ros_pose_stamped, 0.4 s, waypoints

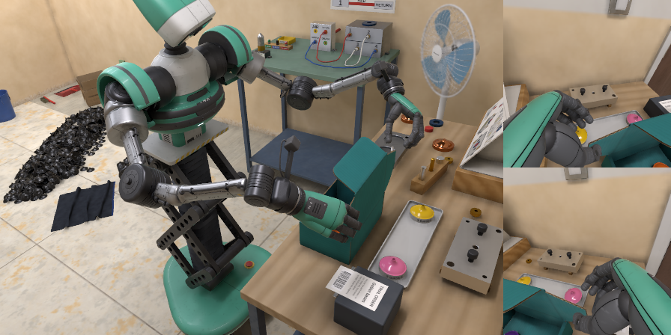R 672 -162 1071, -3 66 -75, 100 6 1, 35, tips 15 22 124, 21 72 126, 4 72 125, -12 73 122, -27 75 109. L 657 195 1072, 4 -66 -75, -100 -4 -1, 34, tips 15 -23 125, 21 -71 126, 4 -72 126, -13 -72 122, -27 -75 110. Base. Camera 966 -758 1651, -56 62 -56, 78 62 -9
right_pose: {position: {x: 0.6723, y: -0.1616, z: 1.0707}, orientation: {x: -0.641, y: -0.681, z: -0.246, w: 0.256}}
right_gripper: {position: 0.0351}
right_thumb: {thumb_x: 0.0152, thumb_y: 0.0217, thumb_z: 0.1243}
right_index: {index_x: 0.0214, index_y: 0.0715, index_z: 0.1258}
right_middle: {middle_x: 0.0039, middle_y: 0.0721, middle_z: 0.1253}
right_ring: {ring_x: -0.0122, ring_y: 0.0728, ring_z: 0.1219}
right_little: {little_x: -0.0272, little_y: 0.0750, little_z: 0.1094}
left_pose: {position: {x: 0.6568, y: 0.1953, z: 1.0720}, orientation: {x: 0.674, y: -0.648, z: 0.260, w: 0.243}}
left_gripper: {position: 0.0338}
left_thumb: {thumb_x: 0.0154, thumb_y: -0.0225, thumb_z: 0.1248}
left_index: {index_x: 0.0214, index_y: -0.0709, index_z: 0.1260}
left_middle: {middle_x: 0.0040, middle_y: -0.0718, middle_z: 0.1258}
left_ring: {ring_x: -0.0128, ring_y: -0.0725, ring_z: 0.1221}
left_little: {little_x: -0.0272, little_y: -0.0752, little_z: 0.1095}
base: {forward: 0.0000, left: 0.0000, turn_left: 0.000}

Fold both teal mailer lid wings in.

right_pose: {position: {x: 0.6689, y: -0.1361, z: 1.0413}, orientation: {x: -0.639, y: -0.681, z: -0.252, w: 0.254}}
right_gripper: {position: 0.0202}
right_thumb: {thumb_x: 0.0153, thumb_y: 0.0288, thumb_z: 0.1243}
right_index: {index_x: 0.0214, index_y: 0.0619, index_z: 0.1258}
right_middle: {middle_x: 0.0039, middle_y: 0.0640, middle_z: 0.1253}
right_ring: {ring_x: -0.0122, ring_y: 0.0636, ring_z: 0.1219}
right_little: {little_x: -0.0272, little_y: 0.0681, little_z: 0.1094}
left_pose: {position: {x: 0.6558, y: 0.1693, z: 1.0437}, orientation: {x: 0.669, y: -0.652, z: 0.264, w: 0.239}}
left_gripper: {position: 0.0154}
left_thumb: {thumb_x: 0.0154, thumb_y: -0.0308, thumb_z: 0.1243}
left_index: {index_x: 0.0213, index_y: -0.0596, index_z: 0.1259}
left_middle: {middle_x: 0.0040, middle_y: -0.0622, middle_z: 0.1257}
left_ring: {ring_x: -0.0127, ring_y: -0.0628, ring_z: 0.1220}
left_little: {little_x: -0.0272, little_y: -0.0698, little_z: 0.1095}
base: {forward: 0.0000, left: 0.0001, turn_left: 0.000}
